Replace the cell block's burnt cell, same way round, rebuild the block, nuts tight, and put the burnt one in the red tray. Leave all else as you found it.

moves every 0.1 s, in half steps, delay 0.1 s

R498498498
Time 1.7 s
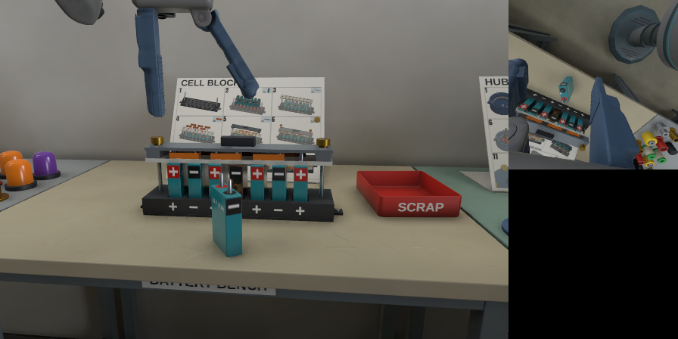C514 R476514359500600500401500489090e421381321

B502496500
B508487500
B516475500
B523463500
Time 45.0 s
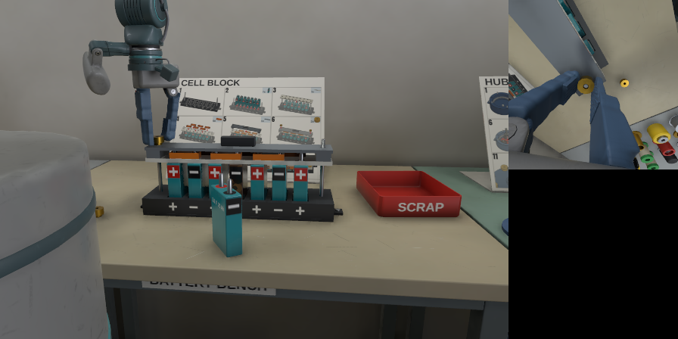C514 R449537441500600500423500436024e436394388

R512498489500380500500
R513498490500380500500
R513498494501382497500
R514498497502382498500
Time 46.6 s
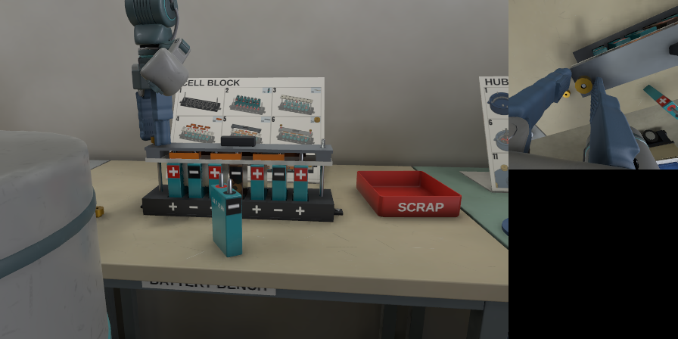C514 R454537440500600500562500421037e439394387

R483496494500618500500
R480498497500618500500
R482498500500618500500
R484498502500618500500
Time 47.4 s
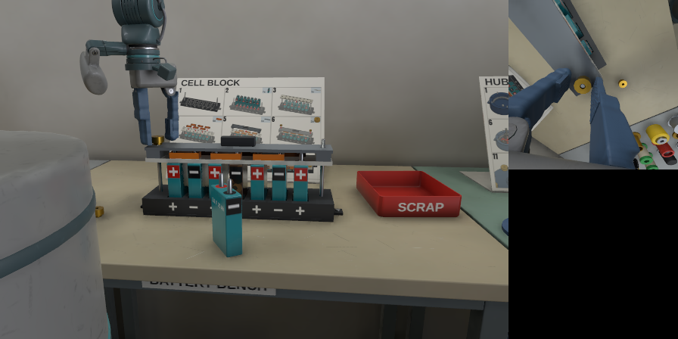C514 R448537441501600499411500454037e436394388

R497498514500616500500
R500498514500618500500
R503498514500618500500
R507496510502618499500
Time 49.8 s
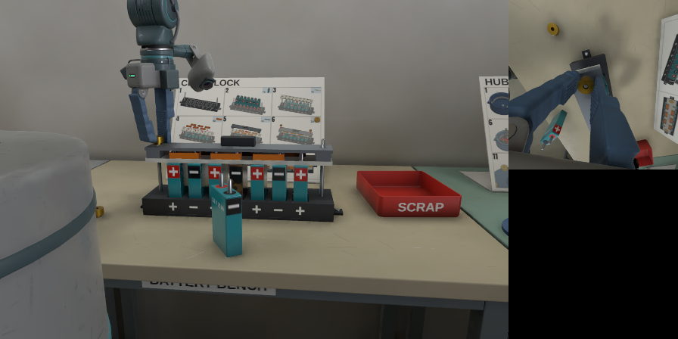C514 R453537446500600500553500585024e439396389

R486496498500382500500
R485496495500384500500
R486496494500384500500
R486496491500382500500
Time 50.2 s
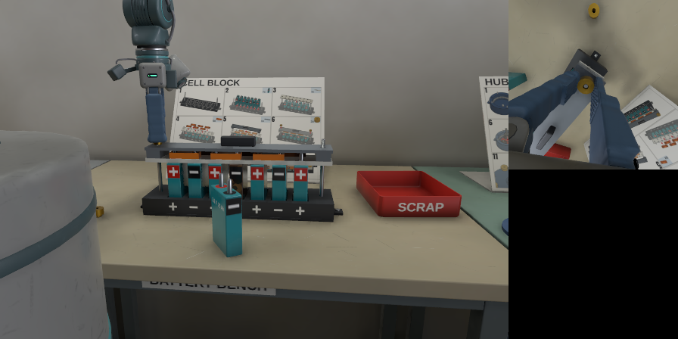C514 R451537446500600500469500595024e437396390

R488496488500382500500
R491498486500382500500
R491498484500384500500
R495498482500384500500
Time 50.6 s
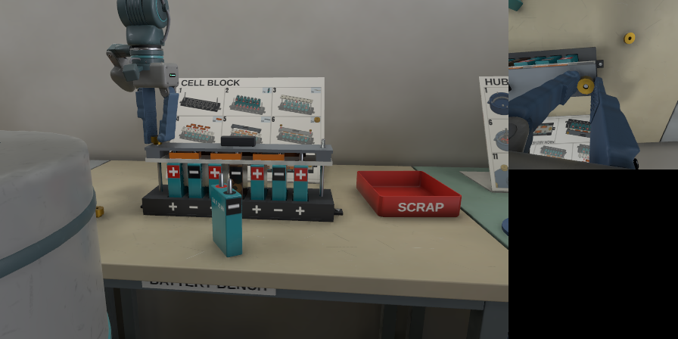C514 R449537444500600500407500537024e436395389

R497498482498384501500
R501498482498382500500
R505498483500382500500
R506498485500384500500
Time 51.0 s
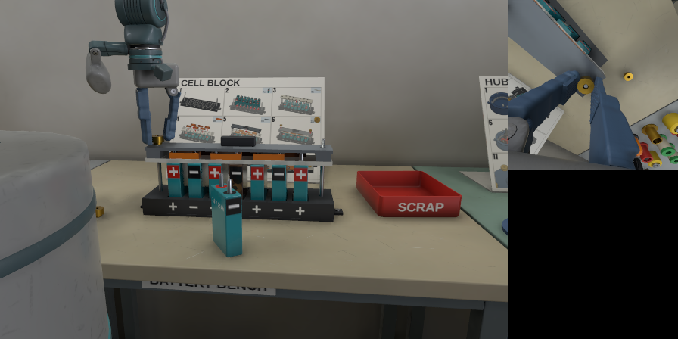C514 R449537442500600500412500452024e436394388

R509498487500384497500
R510498491500382497500
R511498491501382497500
R513498496501384498500
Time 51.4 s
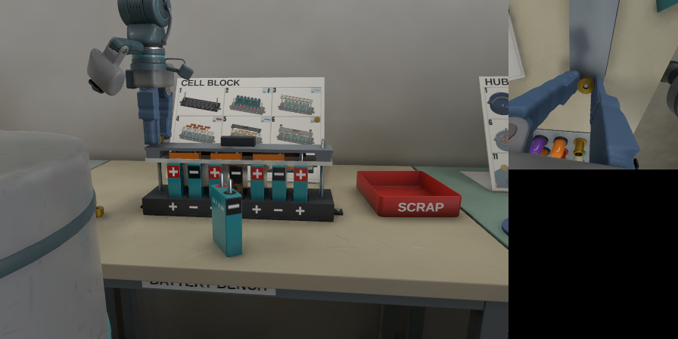C514 R451537440500600500481500402024e437394387

R512498497502384498500
R512498502502382498500
R509498503503386499500
R507498504501406498500
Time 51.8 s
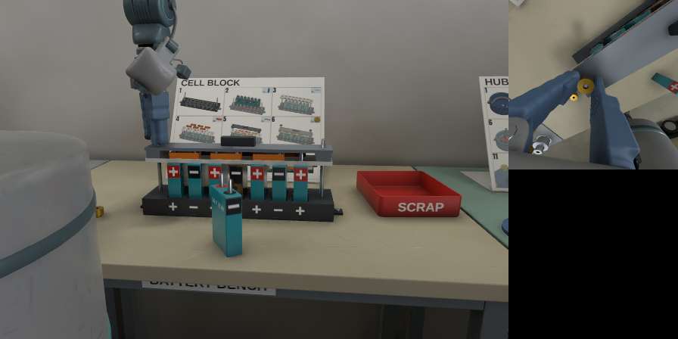C514 R453537441500600500554500416024e438394387

R506498503501430499513
R503498500502460499500
hold
hold
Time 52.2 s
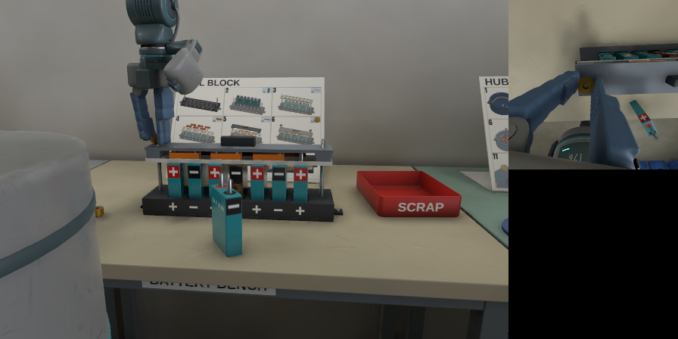C514 R454537442500600500590500457024e439394388

hold
hold
hold
hold
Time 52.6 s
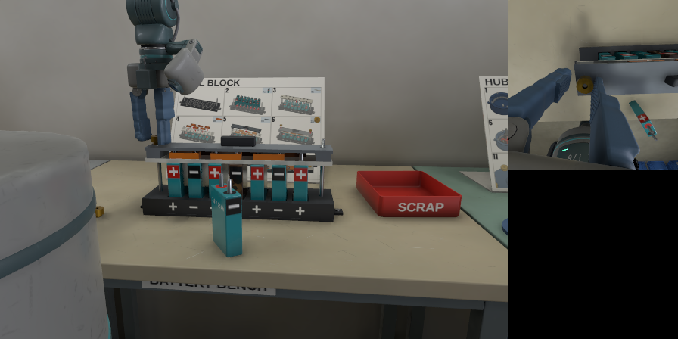C514 R455537441500600500590500456037e439394388

R496496497500508500500
R496496491500548500500
R497498486500592500500
R493498486500614500500
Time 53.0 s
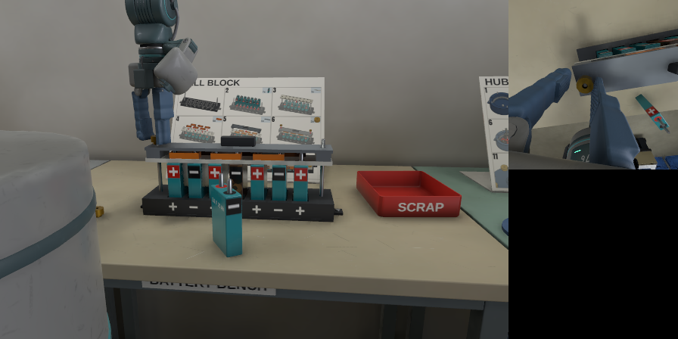C514 R454537441500600500577500436037e439394387

R486498489500618500500
R481496493500618500500
R482496496500618500500
R484498500500618500500
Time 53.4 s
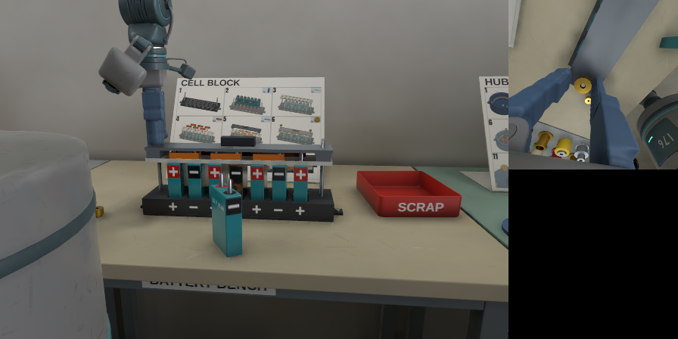C514 R452537439500600500500500400037e438393386

R484498504500618500500
R485498507500616500500
R486498508500616500500
R488498511501618501500
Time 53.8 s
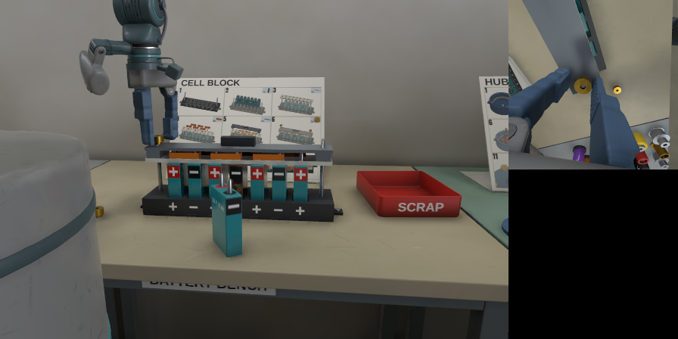C514 R449537440501600499423500436037e436393387

R493496514502618501500
R497496514500618500500
R500498512500618500500
R505498514500616500500
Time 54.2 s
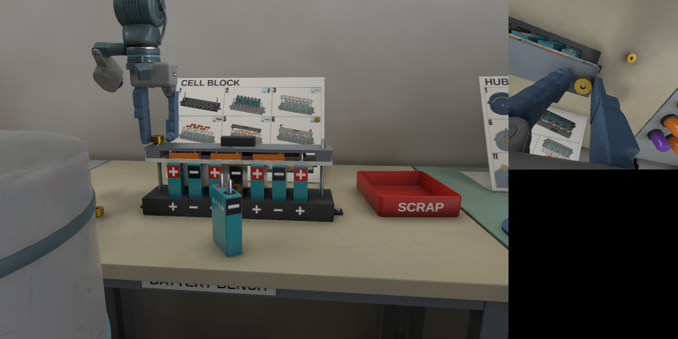C514 R448537444500600499402500518037e435394389

R508498512500616500500
R510498510501618497500
R512496508500618497500
R513496502501616498500
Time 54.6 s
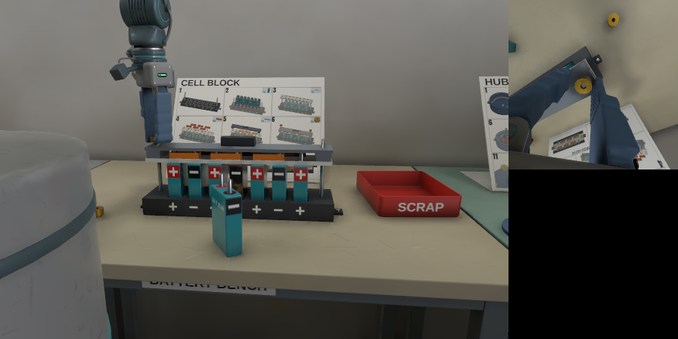C514 R450537447500600499451501587037e436396390

R515498500500616500500
R515498497500618500500
R514498494500618498500
R512498489500616498500
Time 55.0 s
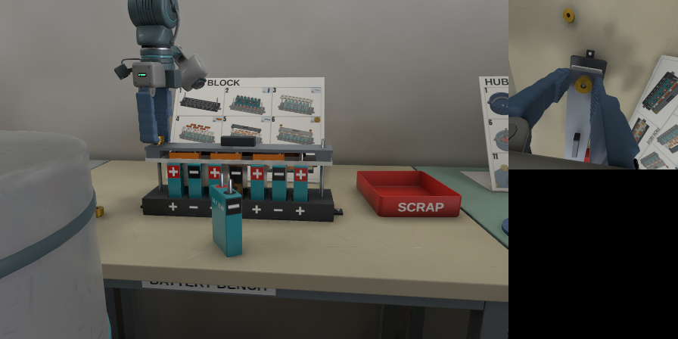C514 R453537447499600500536501593037e438396390

R509496487500612500500
R504496486500596500500
R497498487500572497463
R495498493499540497500
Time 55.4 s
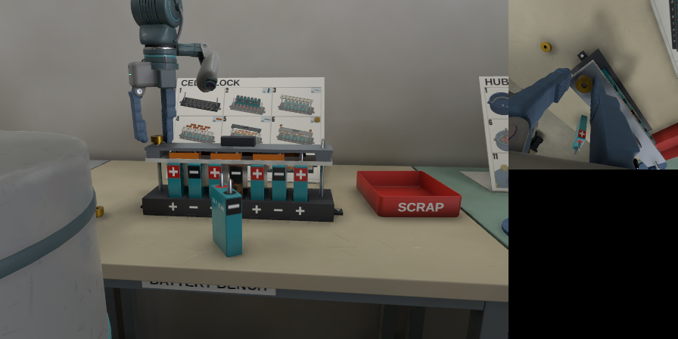C514 R455537444499600500590501543037e440395389

hold
hold
hold
hold
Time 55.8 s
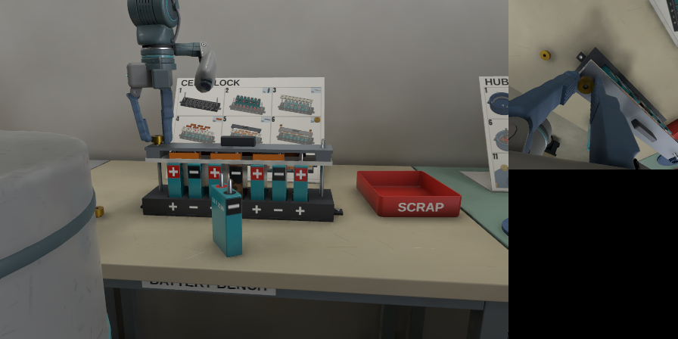C514 R455537444501600500595499532024e439395389

R495496502499450502500
R494496506499402502500
R490496506499384502500
R488496505500384503500
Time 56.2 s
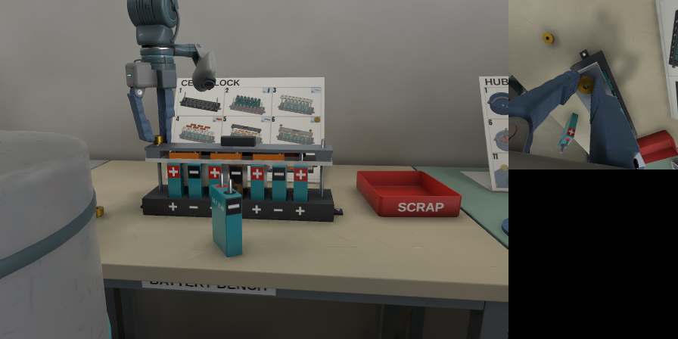C514 R454537445501600500570500571024e439395389

R486496501500384503500
R484496499499382503500
R485496495498382502500
R486496494500384502500
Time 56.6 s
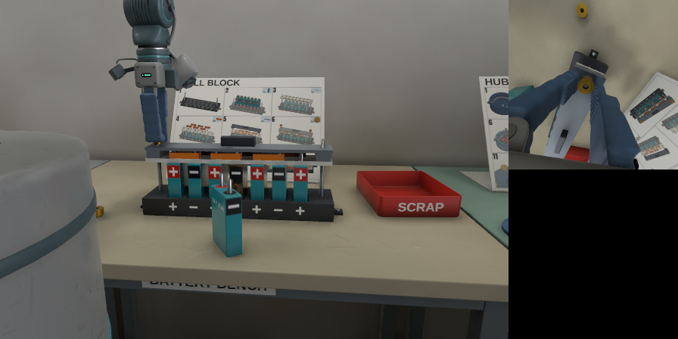C514 R452537446500600500490500599024e437396390

R486496491500384502500
R488496488499382502500
R491496486499382502500
R491496484498384501500
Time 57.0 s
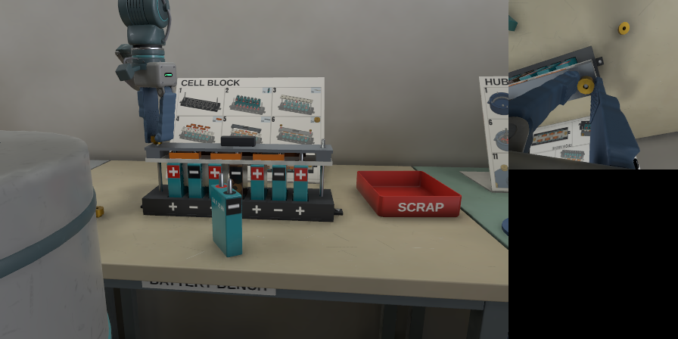C514 R449537445500600500417500556024e436395389

R495496482498384501500
R497496482498382501500
R501496482500382500500
R505496483500384500500
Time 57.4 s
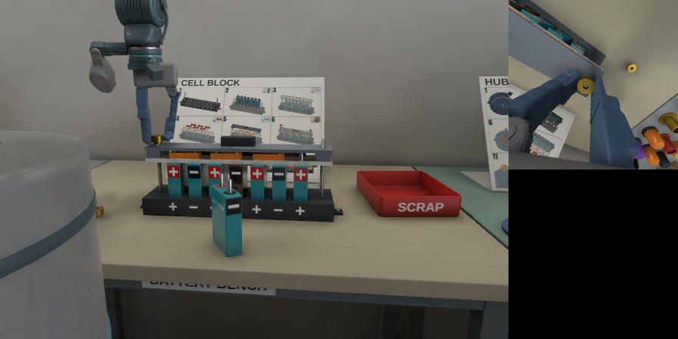C514 R449537443500600500404500472024e436394388

R506496485498384499500
R509496487500384497500
R512496489500382497500
R511496491499382498500
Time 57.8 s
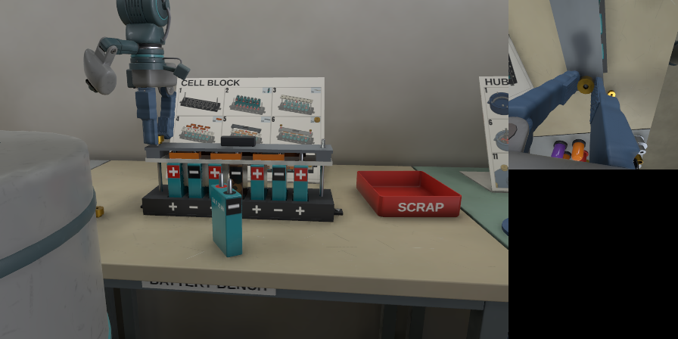C514 R450537441499600500460500409024e437393387

R513496496499384498500
R512496497502384498500
R512496502502382498500
R509496503501386498500
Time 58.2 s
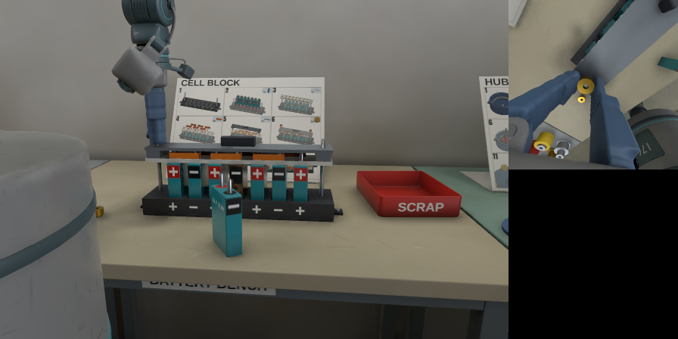C514 R453537440500600500544500410024e438394387

R507496504501404498500
R506496503501428499513
R503496500502460499500
hold
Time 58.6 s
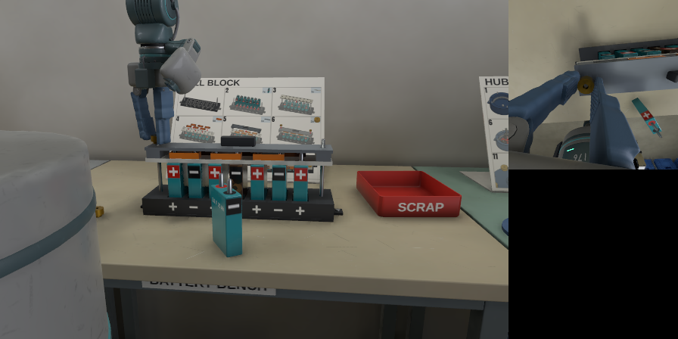C514 R454537442500600500589500455024e439394387

hold
R498498496500510500500
R497498493500550500500
R495498487500592500500
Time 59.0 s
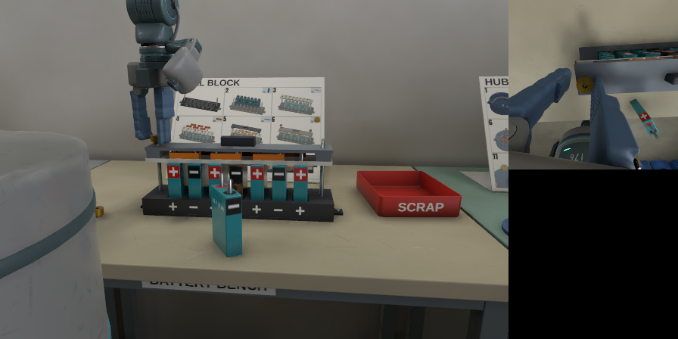C514 R454536441500600500587500451037e439394387

R492498484502614499500
R487498487500618500500
R483496494500618500500
R482498498500618500500
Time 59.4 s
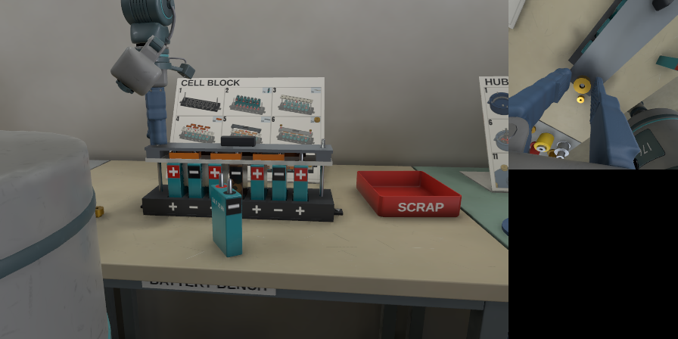C514 R453536439500600500522500402037e438393386

R482498500500618500500
R484498502500616500500
R485496507500616500500
R487496510500618500500
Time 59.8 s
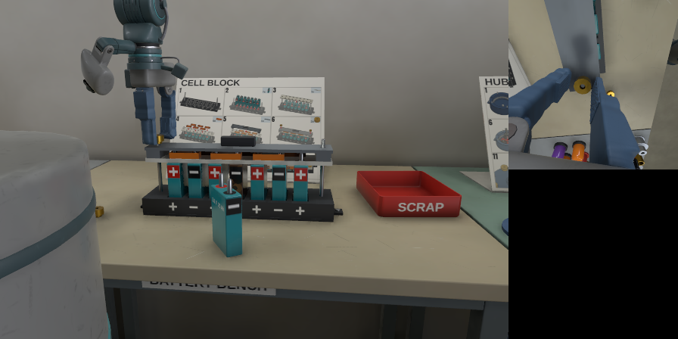C514 R449537440501600500439500420037e436393387

R490498512501618501500
R493498514502618501500
R497498514500618500500
R500498512500616500500
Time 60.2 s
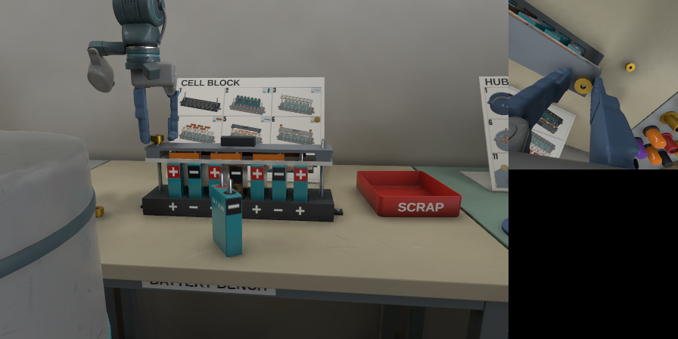C514 R448536443500600500400500496037e435394388

R503498512500616500500
R508496512502618499500
R510496510502618499500
R512496508500618500500
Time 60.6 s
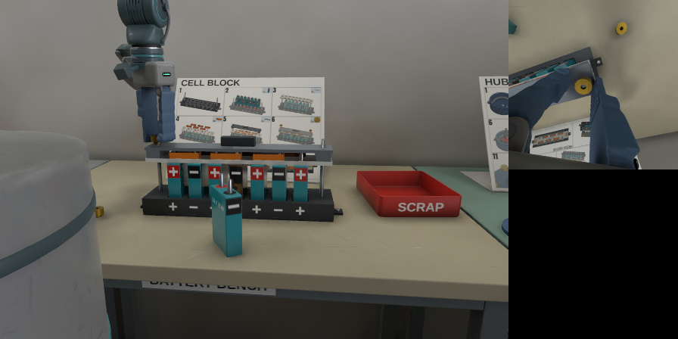C514 R449536446500600500433500574037e436395389

R515498503500616500500
R515498500501616498500
R513498496500618498500
R514498494500618500500
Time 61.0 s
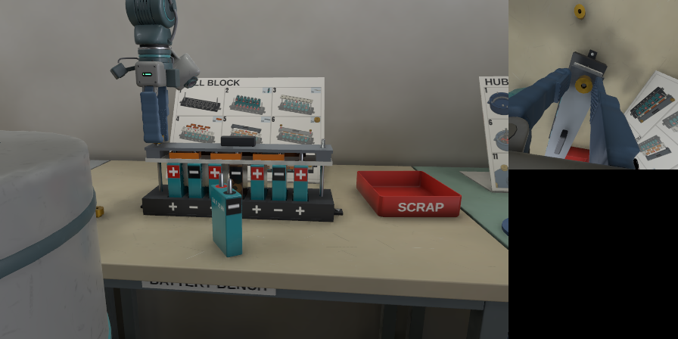C514 R452536447500600500514500599037e438396390

R514498490500616500500
R512498487499612498500
R501496486499596498500
R496496486500572500463
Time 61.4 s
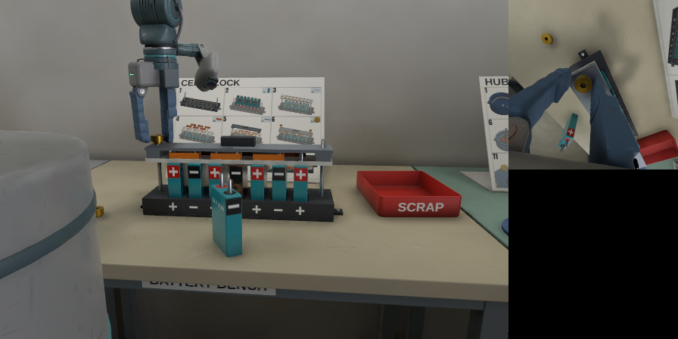C514 R455537445500600500583500555037e439396389

R495498493500538500500
R497498497500512500500
hold
hold
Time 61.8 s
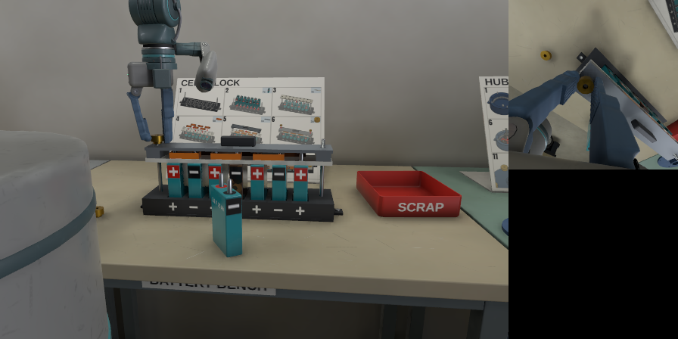C514 R455537444500600501595500532025e439395388

hold
hold
hold
R496496501500452500500
R494496506500404500500
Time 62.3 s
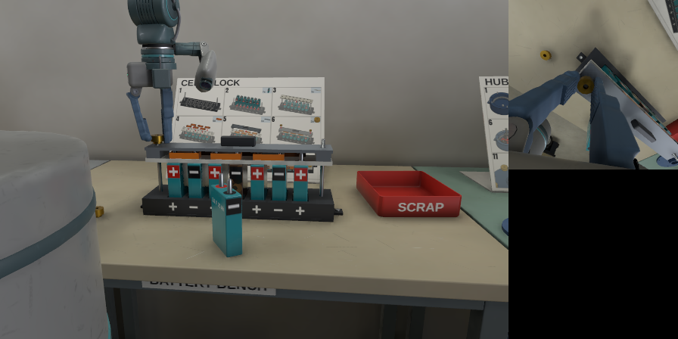C514 R455537444500600501593500536024e439395388

R490496506499384502500
R488496505500382500500
R486496501500382500500
R486496498498382501500
